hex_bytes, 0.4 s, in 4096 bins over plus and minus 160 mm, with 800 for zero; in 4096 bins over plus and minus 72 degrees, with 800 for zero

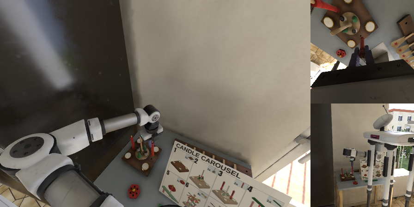R -17 544 367, 1 100 -1, 85 0 53, 17. Base. Camera 1490, 0 58 81, 100 0 0

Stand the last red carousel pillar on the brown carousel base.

814798901800800800FFF800800800
